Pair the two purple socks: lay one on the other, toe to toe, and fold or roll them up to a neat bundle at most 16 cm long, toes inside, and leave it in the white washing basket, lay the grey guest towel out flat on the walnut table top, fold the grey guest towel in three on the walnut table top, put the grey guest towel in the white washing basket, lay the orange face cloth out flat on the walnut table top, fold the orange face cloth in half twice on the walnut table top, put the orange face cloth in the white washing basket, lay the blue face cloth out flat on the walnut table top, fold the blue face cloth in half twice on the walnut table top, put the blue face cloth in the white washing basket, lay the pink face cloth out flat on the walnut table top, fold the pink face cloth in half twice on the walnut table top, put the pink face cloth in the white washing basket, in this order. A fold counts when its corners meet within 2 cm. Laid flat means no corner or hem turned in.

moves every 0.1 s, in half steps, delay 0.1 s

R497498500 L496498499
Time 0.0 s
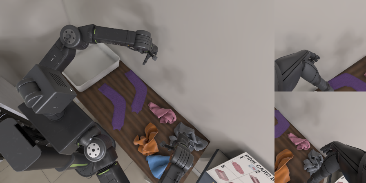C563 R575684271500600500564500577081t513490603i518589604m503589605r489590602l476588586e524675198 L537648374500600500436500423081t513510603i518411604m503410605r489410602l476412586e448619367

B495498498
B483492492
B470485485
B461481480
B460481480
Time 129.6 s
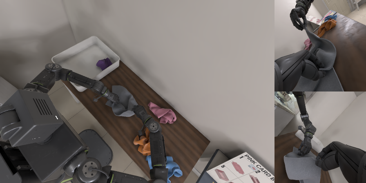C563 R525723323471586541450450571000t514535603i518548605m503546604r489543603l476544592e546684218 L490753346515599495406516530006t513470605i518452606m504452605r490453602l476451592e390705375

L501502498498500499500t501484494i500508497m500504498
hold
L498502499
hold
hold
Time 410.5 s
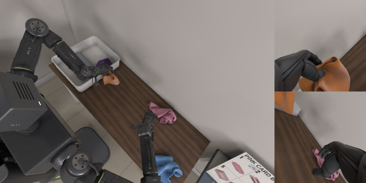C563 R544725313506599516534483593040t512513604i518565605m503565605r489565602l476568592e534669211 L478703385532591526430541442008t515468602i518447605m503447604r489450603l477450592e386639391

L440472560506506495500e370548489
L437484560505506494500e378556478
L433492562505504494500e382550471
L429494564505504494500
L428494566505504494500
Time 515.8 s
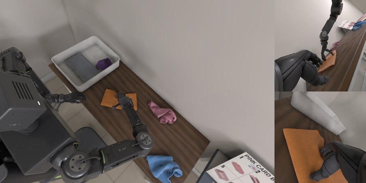C563 R498754352501600499464501593065t512502605i517580605m503579605r489574602l477576592e532682266 L433741341562578512424563485035t512485604i518437605m503437605r489437602l476435592e348677375

R478502476500468500500t501500500i501498500m501498500r500498500l500499500 L485514471502500494500
R478502476500466500500t501501500l500498500 L486516469501500496500
R478502476499464502500 L487516468501500496500
R478500476497462500500t500502500i500498500r500499500l500499500 L489516464501500496500e507534488
R478500476497464500500m500499500r500499500 L492518464501500496500e506536485
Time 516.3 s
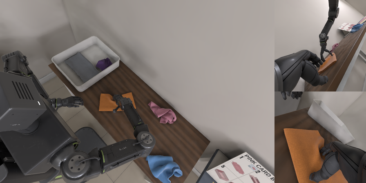C563 R494754347501600500442501581064t512502604i517578605m503578605r489572602l477574592e533680267 L430745335565575513427566486035t512485604i518437605m503437605r489437602l476435592e349683374

R478502476498464499500i500498500r500498500l500499500 L495518464501500496500e505536484
R478502476500468500500t500502501m500498501 L497518465501500496500e503534482
R478502473500472500500i501498501l500499500 L500518467501500496500e503534482
R478500473499478502500r500499500 L501518468e505532484
R478502473497482500500t501501500 L502516471501500498500
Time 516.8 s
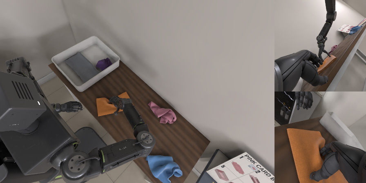C563 R488754342501600500423501564059t512504605i517576606m503575605r489570602l477572592e533680266 L429750327568572514429569486035t512485604i518437605m503437605r489437602l476435592e350691370

R477502475498486499500i500499500 L503516472501500498500
R475502473498488499500 L505516474
R476502472500490500500 L508516473500502497500e506528482
R478502473499492502500 L509516474e503526480
R481502476 L508512479e502522481
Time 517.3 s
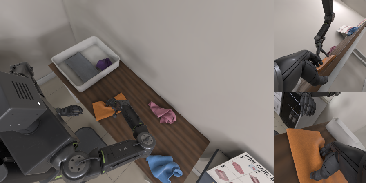C563 R484754338501600500418501558059t512504605i517576606m503575605r489570602l477572592e534680265 L431753322569571514430570486035t512485604i518437605m503437605r489437602l476435592e352697367

R483502482 L506510485
R490502487498498499500 L504506491
hold
hold
R498502496
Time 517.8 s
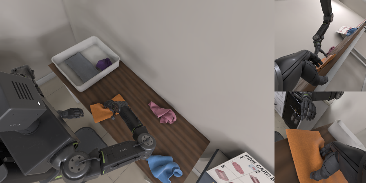C563 R482754335501600500417501556059t512504605i517575606m503575605r489570602l477572592e534680264 L432755319569571513430570487035t512485604i518437605m503437605r489437602l476435592e353699365

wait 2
L499494502500502503500i500499500r500499500
L498488506500506507500t500501500m500499500l501499500
L498478513499510514500i500499500
L499472522497516520500t500502500i500499500m500499500r500499500l500499500
L502468527496518525500
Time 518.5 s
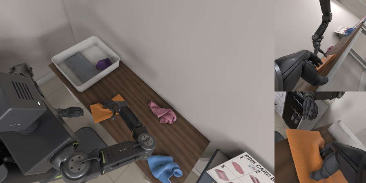C563 R482754335501600500417501556059t512504605i517575606m503575605r489570602l477572592e534680264 L431752322564576509424565490037t512485604i518436605m503436605r489436602l477434592e350693368

L505468529497520528500i500499500m500499500r500499500l500499500
L511470528498520529500i500499500
L514476528500520530500t500501500i500499500m500499500r500499500l500499500
L521484528500518530500i500499500
L528490529501518531500t501502500i500498500m500498500r500498500l500498500
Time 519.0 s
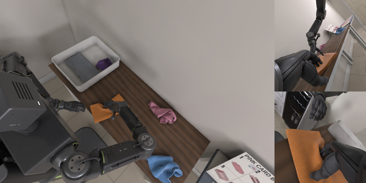C563 R482754335501600500417501556059t512504605i517575606m503575605r489570602l477572592e534680264 L434747329544590499410544503040t512487604i518434605m503434605r489434602l477432592e347679374

L539496532502518534500
L547498533502520537500
L552500534504518538500t500501500
L550500533505518536500r500499500
L541502526504514531500e583476546
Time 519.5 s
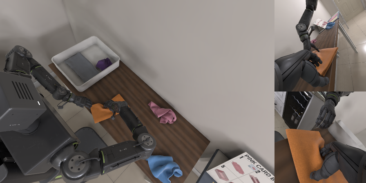C563 R482754335501600500417501556059t512504605i517575606m503575605r489570602l477572592e534680264 L444747337518598497403518517043t513489604i518433605m503433605r489432602l477431592e358676382

L530504520503510525500
L517510510504506518500
L506516505503502512500
L501524498502500507500
L500530497501500506500
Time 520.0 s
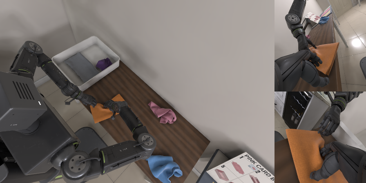C563 R482754335501600500417501556059t512504605i517575606m503575605r489570602l477572592e534680264 L447750339507600499402507521043t513489604i518433605m503433605r489432602l477431592e369674387

L500528497
L500518497502500501500
L498510499
Li500499500
Lm501499500
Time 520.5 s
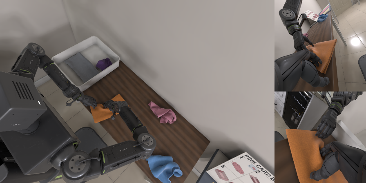C563 R482754335501600500417501556059t512504605i517575606m503575605r489570602l477572592e534680264 L446754339505600499402505521044t513489604i518433605m503433605r489432602l477431592e370676387

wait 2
L499502494500498500500
L500502490500496500500
L498502483500492500500
L497502478500488500500m500499501
L496502472500486497500
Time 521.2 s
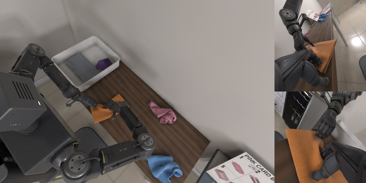C563 R482754335501600500417501556059t512504605i517575606m503575605r489570602l477572592e534680264 L446754337506600499402506516044t513489604i518432605m504432605r489432602l477431592e370678386

L497502470499484494500i500499501
L499504469499484492500
L500504470499484492500
L500506470500484490500
L500506467500484487500
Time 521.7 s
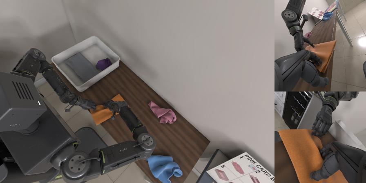C563 R482754335501600500417501556059t512504605i517575606m503575605r489570602l477572592e534680264 L446754332511599500401511506045t513489604i517432606m503432605r489432602l477431592e369686382

L500506467499484482500i500501499
L499508464500484477500m500501500
L500510467501484473500
L501510468502484471500
L502510474502486471500
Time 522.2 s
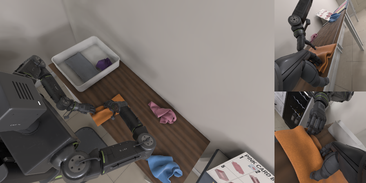C563 R482754335501600500417501556059t512504605i517575606m503575605r489570602l477572592e534680264 L447756325527596502404527493044t513489604i517432605m503432605r489432602l477431592e365695375

L504508478502488471500e492534471
L503510482505490471500e495530474
L504510485505492471500t500499500r500502500l500501500
L504508485505492471500t500494500i500503500m500502500r500506500l500505500
L502508487505494471500t500498500i500502500r500501500l500501500
